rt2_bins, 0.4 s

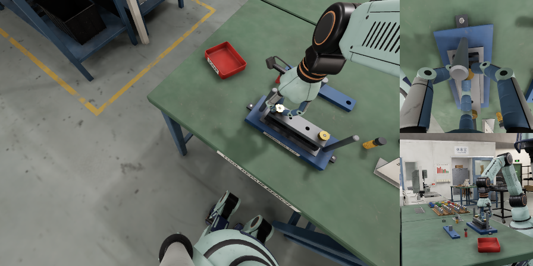R 379 216 82, -1 0 -100, 80 -60 -1, 20, tips 0 -18 146, 15 9 145, -17 10 146. Base. Camera 25 245 534, 28 22 -93, 62 -78 0

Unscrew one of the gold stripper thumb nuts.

0 128 128 128 128 127 246 244 128 128 128 129 129 129 128 128 128 128 128 128
